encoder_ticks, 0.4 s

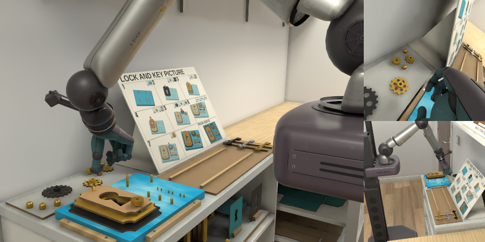R joints 2 58 25 95 101 -59 -28, 574 37 58, 13 3 -99, 23 -97 -1, 18, tips 17 24 106, 17 70 108, 6 43 74, -10 40 66, -21 39 60. Torso joints 791. Base. Camera 7 582 346, 53 -82 -22, -84 -55 0
2068,2703,2337,3123,3202,1372,1733,18,17,24,106,17,70,108,6,43,74,-10,40,66,-21,39,60,791,0,0,2048

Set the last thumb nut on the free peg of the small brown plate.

2146,2768,2300,2988,3063,1551,1580,18,17,24,106,17,70,108,6,43,74,-10,40,66,-21,39,59,791,0,0,2048
